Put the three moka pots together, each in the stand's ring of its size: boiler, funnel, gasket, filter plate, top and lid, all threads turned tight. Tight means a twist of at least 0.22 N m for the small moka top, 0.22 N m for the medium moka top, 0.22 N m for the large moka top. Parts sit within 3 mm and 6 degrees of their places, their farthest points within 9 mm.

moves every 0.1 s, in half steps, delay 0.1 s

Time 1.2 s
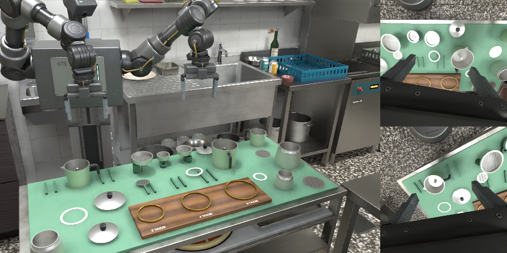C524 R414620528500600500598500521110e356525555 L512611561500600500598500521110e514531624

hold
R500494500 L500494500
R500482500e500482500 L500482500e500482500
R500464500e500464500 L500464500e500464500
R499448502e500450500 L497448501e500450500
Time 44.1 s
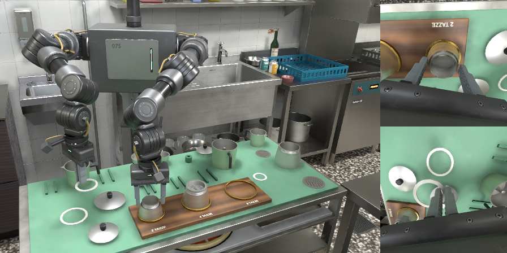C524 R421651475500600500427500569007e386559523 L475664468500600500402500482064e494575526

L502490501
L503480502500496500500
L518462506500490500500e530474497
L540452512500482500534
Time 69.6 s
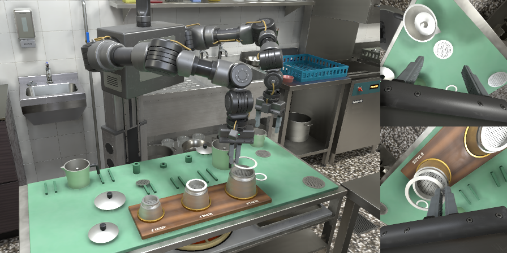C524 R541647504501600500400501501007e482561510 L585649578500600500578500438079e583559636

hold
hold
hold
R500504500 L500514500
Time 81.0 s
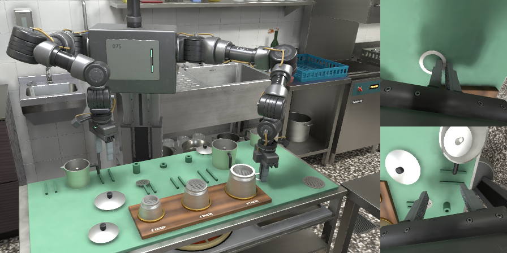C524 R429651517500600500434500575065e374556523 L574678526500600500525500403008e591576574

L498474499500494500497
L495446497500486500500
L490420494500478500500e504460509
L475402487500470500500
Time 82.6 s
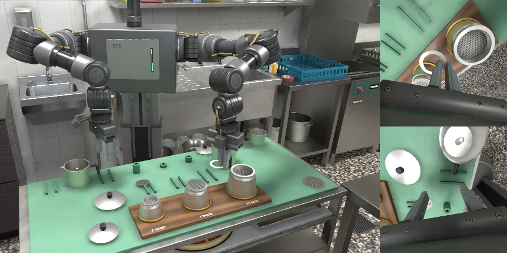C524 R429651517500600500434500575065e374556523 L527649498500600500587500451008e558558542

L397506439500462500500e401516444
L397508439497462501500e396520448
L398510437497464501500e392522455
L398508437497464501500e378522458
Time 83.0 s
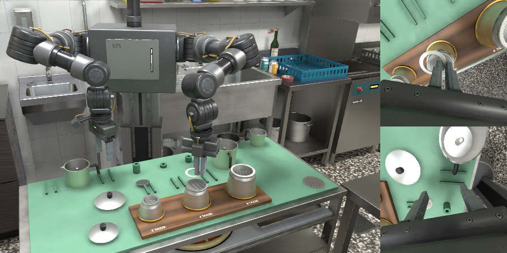C524 R429651517500600500434500575065e374556523 L507650485500600500597500475008e538561531

L398510437500464500500
L400512441500464500500
L409514446498468499500
L432512458498474499500
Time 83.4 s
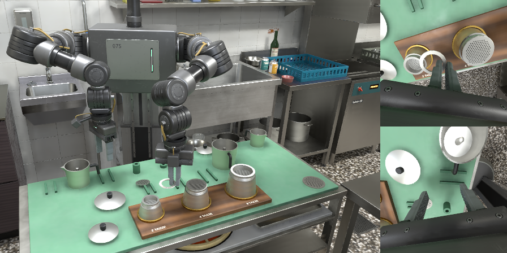C524 R429651517500600500434500575065e374556523 L488652474500600501600500499008e511567526

L455510471498482499500
L481504484
hold
hold
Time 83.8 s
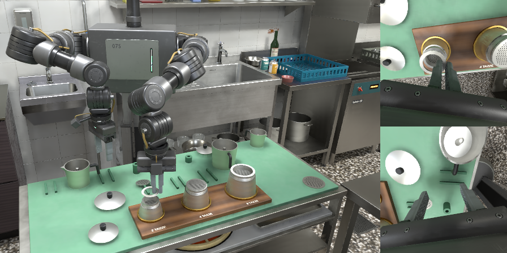C524 R428651517500600500434500575065e374556523 L480654469501600500600499509008e499571526

hold
L500498500
L498502499
L498512499499500502500
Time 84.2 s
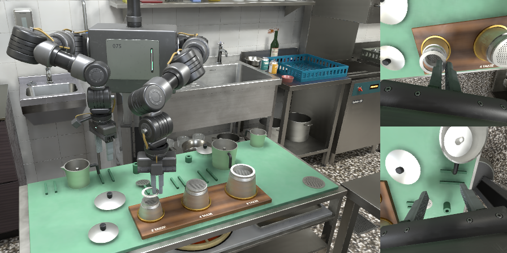C524 R429651517500600500434500575065e374556523 L480654468501600500600499509008e499571526

L501524498
L502530497
L502528497
L498520499
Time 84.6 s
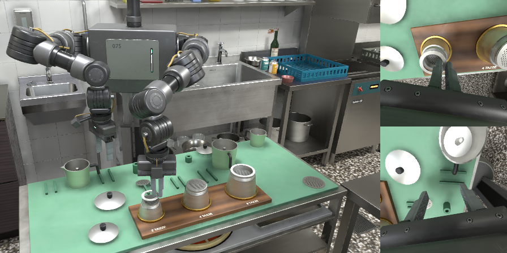C524 R429651517500600500434500575065e374556523 L480658468500600500600500509008e498575526

L500510500500500500511
hold
hold
hold
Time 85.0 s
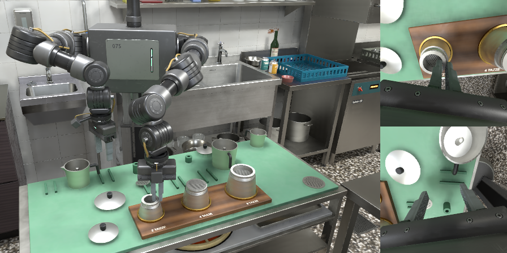C524 R428651517500600500434500575065e374556523 L480660468500600500600500509008e498576526

hold
hold
L502494501
L505482503
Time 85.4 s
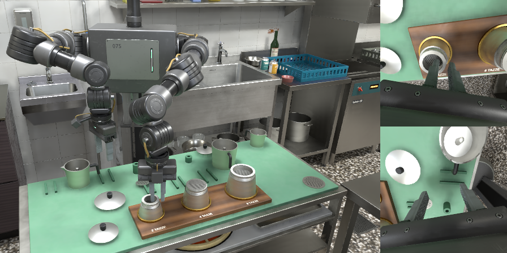C524 R429651517500600500434500575065e374556523 L480660468500600500600500509019e498576526

L523468509500502500540
L547456519500504500540
L576456529500506500540e621444504
L596464538500508500540e634444514
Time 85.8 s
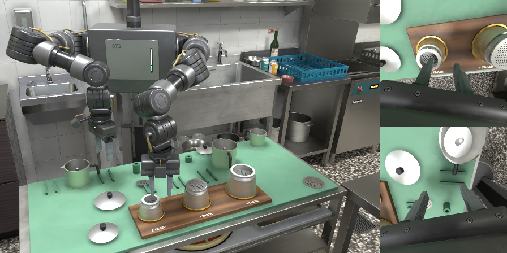C524 R428651517500600500434500575065e374556523 L486654470500600500600500507055e512569526

L610478546502508501536e635452524
L614486547502508501500
L614492547502508501500
L615492545500508500500
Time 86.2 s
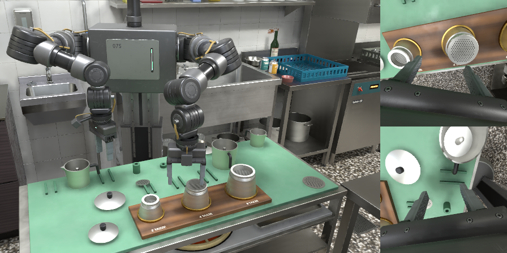C524 R429651517500600500434500575065e374556523 L507650478500600500600500502095e537561531

L616494548500508500500
L617494546500508500500e598484551
L618496549500508500500
L616498548500508500500
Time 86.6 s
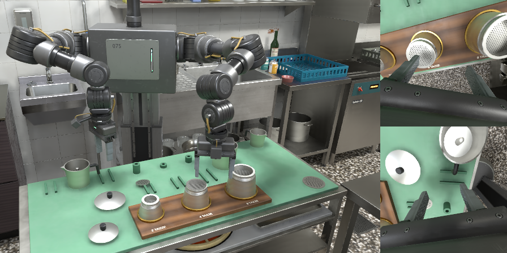C524 R429651517500600500434500575065e374556523 L529649487499600499600501496095e557559541

L614498547501508498500
L615500545501506498500
L615500545501506498500
L615500545500508500500
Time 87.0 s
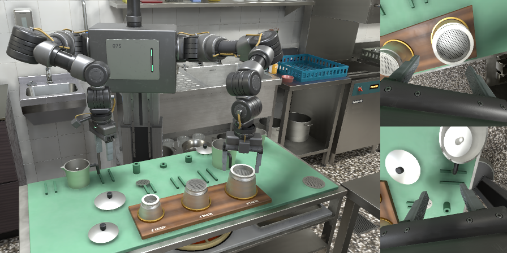C524 R429651517500600500434500575065e374556523 L552649496500600499600500491095e572559553

L612502546500508500500
L617504546500508500500
L615510545500506500500
L612520546500508500500e536512545
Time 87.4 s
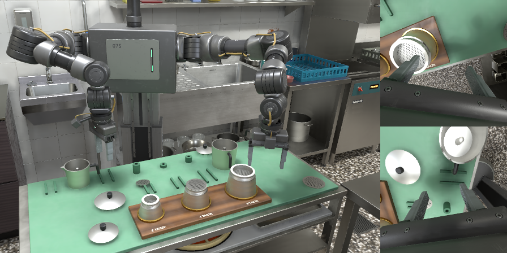C524 R429651517500600500434500575065e374556523 L574649505499600499599501486095e583561564

L611532545501508498500e531514542
L607538543501508498500e526524534
L607542543501506498500e526540531
L607546543500506500500
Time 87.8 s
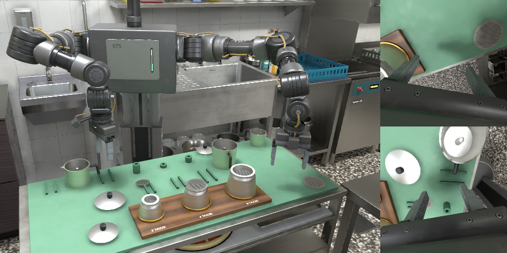C524 R429651517500600500434500575065e374556523 L595655513499600500598501481095e588566571

L604548541498508499500
L599548538498508499500e507540509
L585542534501506498500e502540497
L560532524501504498500e498534492
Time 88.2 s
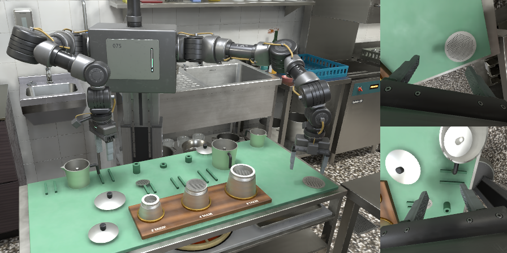C524 R429651517500600500434500575065e374556523 L615665521499600500597501476095e590574573

L532518512e499520495
hold
hold
hold
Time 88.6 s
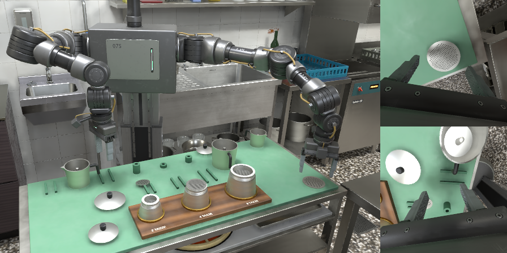C524 R429651517500600500434500575065e374556523 L621668524500600500597500475095e590576572

hold
L500512500
L500526500
L500542500
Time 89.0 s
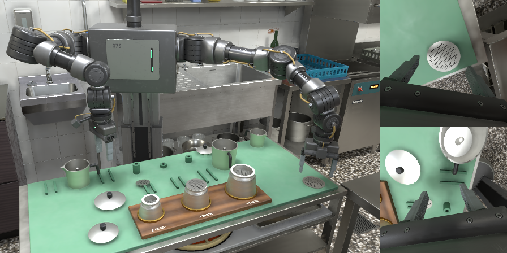C524 R429651517500600500434500575065e374556523 L621669524500600500597500475095e589578572

L498548499500502500500
L498540499
L500524500
L500508500
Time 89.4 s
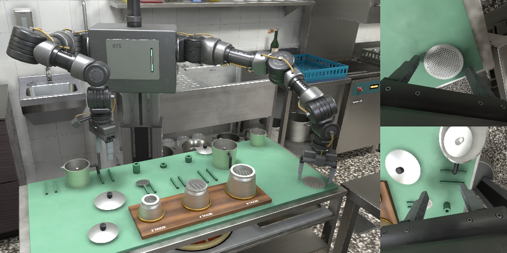C524 R429651517500600500434500575065e374556523 L621678524500600500597500474095e588582570

L500502500
hold
L500500500500500500480
hold
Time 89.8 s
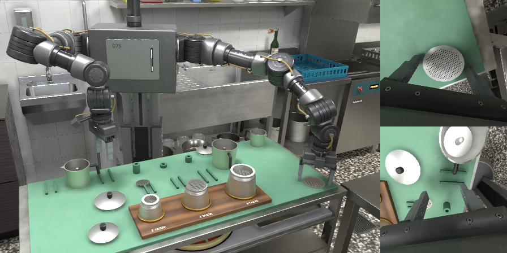C524 R429651517500600500434500575065e374556523 L621678524500600500597500474095e588583570

hold
hold
hold
hold
R504502500500496500500 L499494502500500500493
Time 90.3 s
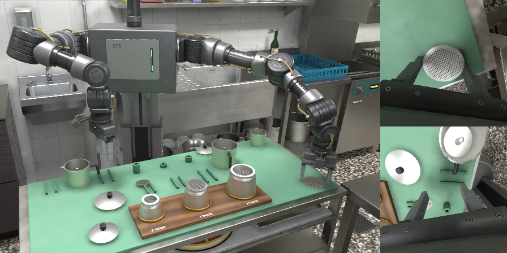C524 R429651517500600500434500575065e374556523 L621678524500600500597500474081e588583570

R513504501498492499500 L497484501500504500500
R528508500497482498500 L494466499500510500500
R544512500495472497500 L486446496500520500500
R557516499492464498500 L468432491500528500500
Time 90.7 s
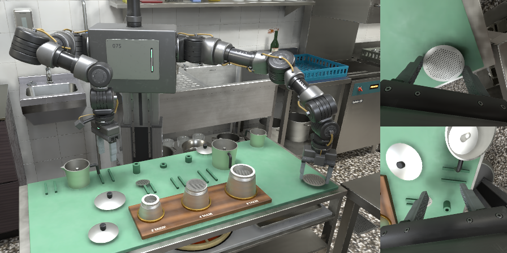C524 R433653517501600498426502567065e378557523 L620673523500600500595500468080e589579572

R563520500490460497500 L445430484500534500500
R564524498490460497500 L424440478500536500500
R562526497490458497500 L408450475502538501500
R562528497489458498500 L398456472502540501500
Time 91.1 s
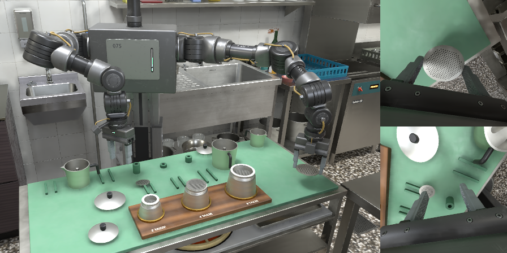C524 R446657517504600493411507544065e389560523 L607661520500600499584499446080e591570575

R561528499489458498500 L395458470502540501500
R558532500488460500500e558514509 L396460468500540500500
R552532498488460500500e550512509 L395462470500540500500
R540530498490466501500 L395466470501538503500
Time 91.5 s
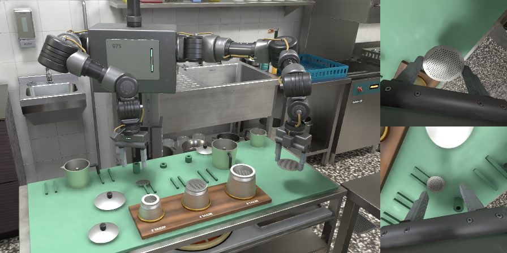C524 R457663517507599487402509517065e400563524 L587653514501600500567499426080e589566572

R526524499493476500500 L393470469501538503500
R513516498496486500500 L391476468500538500500e465472456
L388482469500540500500e458472449
L390486470500538500500e453474446
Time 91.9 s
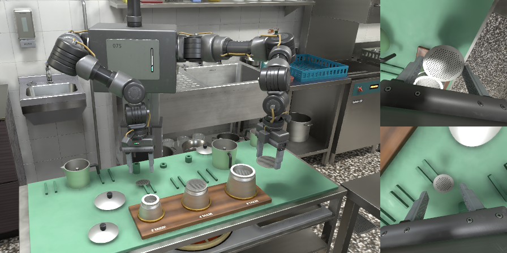C524 R461667516508598485401509505065e404565525 L566648508501600500545500411080e582561563

L396490471501536503500
L415492475500530500500
L440496483500522500500
L464498490500514500500
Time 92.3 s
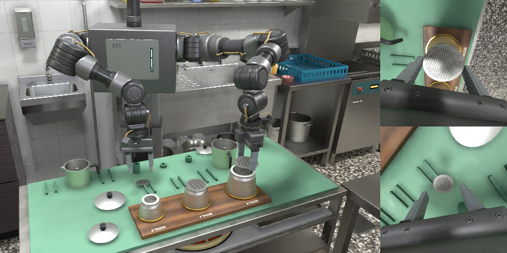C524 R461667516509598485401509505065e403565525 L549646503501600500526500403080e574558555

hold
hold
L500498500
hold
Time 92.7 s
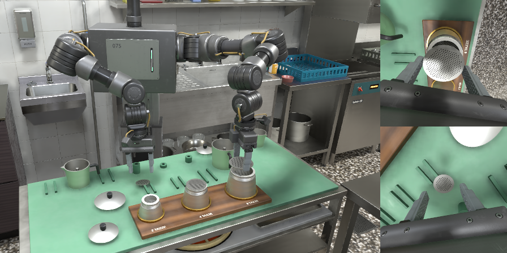C524 R461667516509598485401509505065e403565525 L547646502500600500523500403080e573558554

hold
hold
R500514500 L504508500
R503530499497500501500 L509518501
R505546496 L512530503
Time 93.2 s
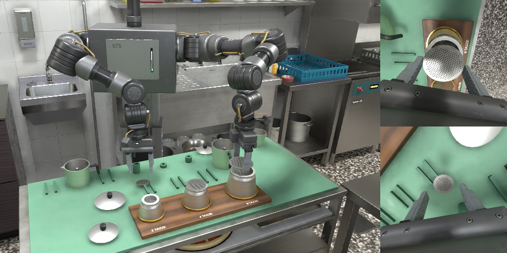C524 R461668516509598485401509505065e404567525 L548647502500600500523500403080e573559554

R506550494497500501500e507546500 L511534502
R503540495497500501500e501546498 L508528502
R501524498e499536497 L502516501
R499508497
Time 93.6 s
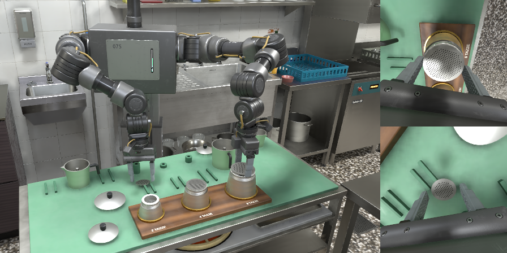C524 R462677515508598483401509505065e405575525 L550653502500600500523500403080e574562554

L497502501
hold
R499502502500500500480 L501500498499500502513
hold
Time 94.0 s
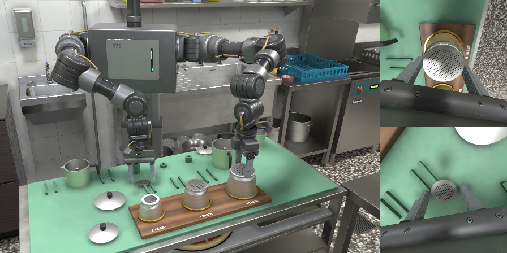C524 R462677515508598482401509505065e405576525 L549653502500600500523500403080e574562553

hold
hold
R498500499
R498488499502504501493 L496492502500496500500
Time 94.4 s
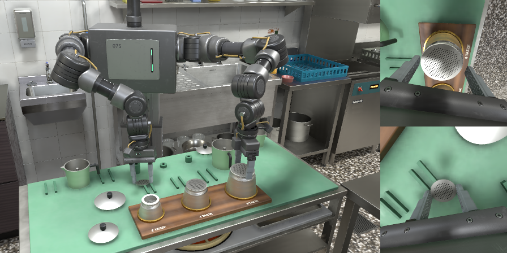C524 R462677515508598482401509505050e405576525 L550653502499600500523500403093e574563554

R496472495503508499504 L490484506500492500500
R485448486505516499500 L474472512500484500500
R470430473508524498500 L453468524500476500516e495472501
R448430451510532499500 L431470534501468498500e490472497
